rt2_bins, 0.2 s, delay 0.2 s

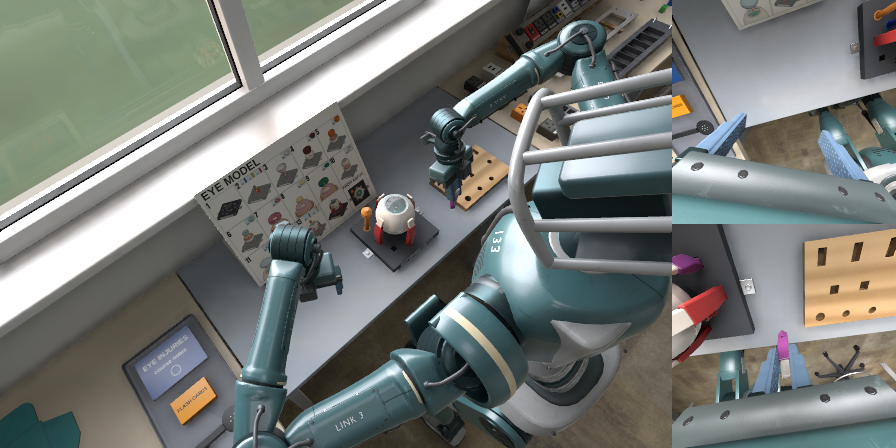R 332 -137 112, -27 -3 -96, 12 -99 0, 15. L 319 316 213, 0 0 -100, -48 -88 0, 100. Base. Camera 15 417 970, 45 -27 -85, -63 -77 -9

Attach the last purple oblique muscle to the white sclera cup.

0 120 148 129 130 128 189 239 128 128 128 128 128 128 23 128 128 128
